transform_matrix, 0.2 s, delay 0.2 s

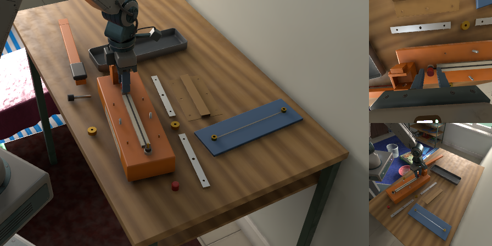R 497 -108 93, 1 1 -100, -64 -77 -1, 31. Base. Camera -327 -757 909, 64 36 -68, 52 -86 4
matrix: 0.767 -0.642 0.006 0.497 -0.642 -0.767 0.005 -0.108 0.001 -0.008 -1.000 0.093; gripper: 0.031
base: 0.000 0.000 0.000

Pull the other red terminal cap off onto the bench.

matrix: 0.761 -0.649 0.007 0.497 -0.649 -0.761 0.006 -0.108 0.001 -0.009 -1.000 0.095; gripper: 0.000
